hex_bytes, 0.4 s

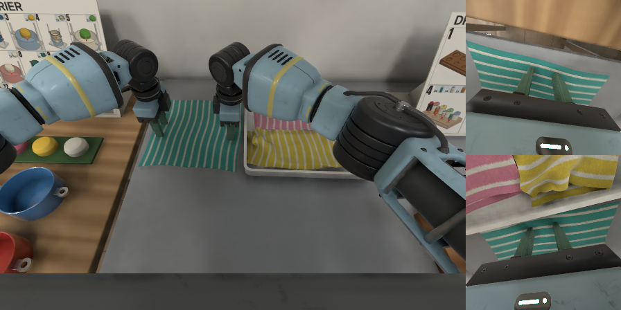R -4 473 420, 0 100 0, -6 0 -100, 38. L -210 473 434, -1 100 1, 7 0 100, 38. Base. Head 0 55. Camera 486, 0 82 57, 100 0 0

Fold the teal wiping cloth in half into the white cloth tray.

800800800803802801C237FD7F97F78138057FEC0B800800800800800
